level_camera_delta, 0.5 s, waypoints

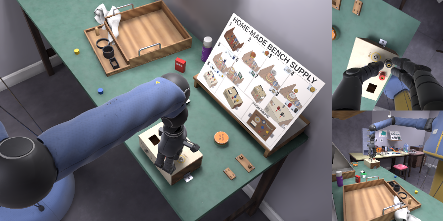R 19 1046 565, -1 100 -1, -55 -1 -84, 18, tips 0 -21 177, 15 20 178, -15 20 178. Base. Camera 1159, 0 80 59, 100 0 0

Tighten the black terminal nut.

R496502500501389500501t500499500i500500500m500500500 B500501500
